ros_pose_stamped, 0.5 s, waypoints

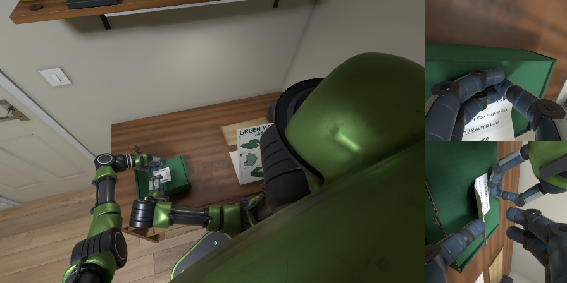R 443 -65 945, 74 -46 -49, 48 -14 86, 22, tips 0 -21 146, 12 19 146, -12 18 146. L 546 -111 884, -14 -49 -86, -25 -82 51, 0, tips 0 6 146, 12 0 143, -12 2 145. Base. Head -41 57. Camera 83 -45 1710, 41 -36 -84, -66 -75 0
right_pose: {position: {x: 0.4435, y: -0.0648, z: 0.9454}, orientation: {x: 0.725, y: 0.469, z: 0.215, w: 0.457}}
right_gripper: {position: 0.0225}
right_thumb: {thumb_x: 0.0000, thumb_y: -0.0210, thumb_z: 0.1458}
right_index: {index_x: 0.0115, index_y: 0.0189, index_z: 0.1465}
right_middle: {middle_x: -0.0115, middle_y: 0.0182, middle_z: 0.1462}
left_pose: {position: {x: 0.5457, y: -0.1111, z: 0.8845}, orientation: {x: 0.954, y: -0.142, z: -0.033, w: 0.262}}
left_gripper: {position: 0.0000}
left_thumb: {thumb_x: 0.0000, thumb_y: 0.0063, thumb_z: 0.1458}
left_index: {index_x: 0.0115, index_y: 0.0001, index_z: 0.1431}
left_middle: {middle_x: -0.0115, middle_y: 0.0018, middle_z: 0.1446}
base: {forward: 0.0000, left: 0.0000, turn_left: 0.000}
head: {pan: -0.721, tilt: 1.001}

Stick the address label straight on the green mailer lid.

right_pose: {position: {x: 0.4377, y: -0.0624, z: 0.9494}, orientation: {x: 0.725, y: 0.469, z: 0.215, w: 0.457}}
right_thumb: {thumb_x: 0.0000, thumb_y: -0.0201, thumb_z: 0.1453}
right_index: {index_x: 0.0115, index_y: 0.0181, index_z: 0.1464}
right_middle: {middle_x: -0.0115, middle_y: 0.0182, middle_z: 0.1463}
left_pose: {position: {x: 0.5435, y: -0.1108, z: 0.8751}, orientation: {x: 0.956, y: -0.143, z: -0.036, w: 0.255}}
left_thumb: {thumb_x: 0.0000, thumb_y: -0.0008, thumb_z: 0.1432}
left_index: {index_x: 0.0115, index_y: -0.0036, index_z: 0.1451}
left_middle: {middle_x: -0.0115, middle_y: 0.0011, middle_z: 0.1452}
base: {forward: 0.0000, left: -0.0001, turn_left: 0.000}
